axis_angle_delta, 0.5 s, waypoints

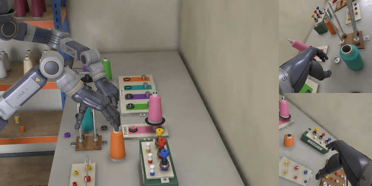R 478 -406 1087, 0 0 -100, 100 -1 0, 96, tips 15 -12 123, 21 106 124, 4 106 125, -13 107 122, -28 104 102. L 502 40 908, 2 -3 -100, -59 81 -4, 39, tips 14 -20 124, 24 -74 125, 6 -74 125, -10 -40 66, -22 -39 59. Base. Camera 530 -1515 1693, 6 91 -41, 100 -8 -1

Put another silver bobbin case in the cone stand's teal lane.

right position: 0.0 0.0 -0.1; rotation: -0.33 -0.14 0.93 0.5; thumb: 0.0 0.0 0.0
left position: -1.5 -3.7 -0.3; rotation: -0.02 -0.04 -1.00 6.7; gripper: 3.8; thumb: 0.0 0.0 0.0; index: 0.0 0.1 0.0; middle: 0.0 0.1 0.0; ring: 0.0 0.0 0.0; little: 0.0 0.0 0.0
base: -0.1 0.0 0.0
